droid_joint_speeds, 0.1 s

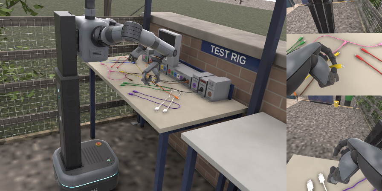R joints 68 110 -88 120 -85 103 44, 280 -439 991, 4 -47 -88, -97 18 -14, 18, tips 17 22 108, 26 70 109, 6 44 75, -13 40 67. L joints 68 51 -78 77 -78 106 77, 459 202 926, -4 47 -88, 88 43 19, 0, tips 17 -33 108, 25 -55 109, 6 -45 64, -14 -43 57. Torso joints 676. Base. Camera -473 -1673 1568, 45 79 -41, 88 -47 7

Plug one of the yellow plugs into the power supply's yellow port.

[0.00, 0.00, 0.00, 0.00, 0.00, 0.01, 0.00, 0.81, 0.000, 0.000, 0.000, 0.000, 0.000, 0.000, 0.000, 0.000, 0.000, 0.000, 0.000, 0.000, 0.54, -0.24, -0.58, -0.23, -0.08, 0.08, -1.00, 0.99, 0.000, 0.000, 0.000, 0.000, 0.000, 0.000, 0.000, 0.000, 0.000, 0.000, 0.000, 0.000, -0.002, 0.000, 0.000, 0.00]
